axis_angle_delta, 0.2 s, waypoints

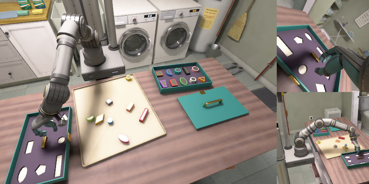R 564 -227 938, -1 0 -100, 5 -100 0, 27, tips 13 19 104, 20 59 105, 6 59 105. Base. Camera 901 40 1478, -61 21 -76, 30 95 2

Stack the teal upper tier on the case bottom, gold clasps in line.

position: 1.6 -3.8 -1.9; rotation: -0.06 -0.07 -1.00 5.3; gripper: 2.7; thumb: 0.0 0.0 0.0; index: 0.0 0.0 0.0; middle: 0.0 -0.1 -0.1
base: 0.0 0.0 0.0
